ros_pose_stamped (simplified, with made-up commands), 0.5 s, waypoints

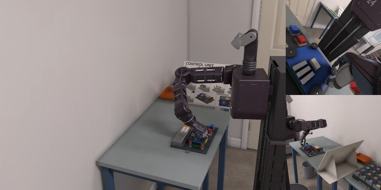R 275 30 65, 0 0 -100, -100 1 0, 19, tips 14 19 104, 13 66 106, 6 36 63, -8 34 55, -18 33 50. Base. Camera 287 1503 992, 17 -90 -41, -98 -17 -5
pose: {position: {x: 0.2748, y: 0.0302, z: 0.0651}, orientation: {x: 0.704, y: -0.710, z: 0.001, w: 0.001}}
gripper: {position: 0.0194}
thumb: {thumb_x: 0.0135, thumb_y: 0.0191, thumb_z: 0.1044}
index: {index_x: 0.0134, index_y: 0.0661, index_z: 0.1058}
middle: {middle_x: 0.0055, middle_y: 0.0362, middle_z: 0.0626}
ring: {ring_x: -0.0085, ring_y: 0.0337, ring_z: 0.0552}
little: {little_x: -0.0180, little_y: 0.0327, little_z: 0.0496}
base: {forward: 0.0000, left: 0.0000, turn_left: 0.000}

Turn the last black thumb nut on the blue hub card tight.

pose: {position: {x: 0.2570, y: 0.0515, z: 0.0651}, orientation: {x: 0.703, y: -0.712, z: 0.001, w: 0.002}}
gripper: {position: 0.0164}
thumb: {thumb_x: 0.0126, thumb_y: 0.0183, thumb_z: 0.1044}
index: {index_x: 0.0124, index_y: 0.0583, index_z: 0.1049}
middle: {middle_x: 0.0047, middle_y: 0.0363, middle_z: 0.0618}
ring: {ring_x: -0.0086, ring_y: 0.0338, ring_z: 0.0543}
little: {little_x: -0.0178, little_y: 0.0329, little_z: 0.0496}
base: {forward: -0.0001, left: 0.0001, turn_left: 0.000}
